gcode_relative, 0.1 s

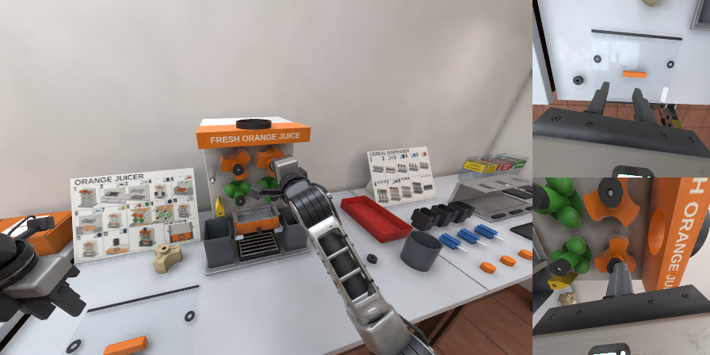R 600 -78 356, 99 17 0, -4 21 98, 0. L 353 341 193, 15 0 -99, 0 -100 0, 42. Base. Camera 132 -9 541, 90 -8 -42, -9 -100 0

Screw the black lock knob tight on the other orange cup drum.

T1 G91 G1 X0.3 Y4.7 Z8.1 A-1.2 B-0.4 C0.0 S0.0
